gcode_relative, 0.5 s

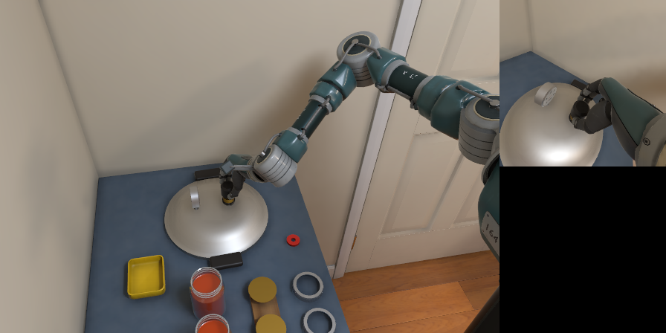R 500 -426 111, 33 -5 -94, 13 -99 10, 34, tips 15 21 125, 24 70 126, 6 70 125, -10 40 66, -21 39 59. Base. Camera 584 342 944, -13 -70 -70, -98 18 0

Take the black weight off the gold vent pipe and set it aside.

G91 G1 X0.0 Y0.0 Z0.0 A0.0 B0.0 C0.0 S16.5
M100 (thumb) 2.0 19.4 -4.4
M100 (index) -1.1 -9.9 -2.1
M100 (middle) 0.4 -8.6 -3.3
M100 (ring) 0.0 0.1 -3.8
M100 (little) 0.7 0.7 -3.1
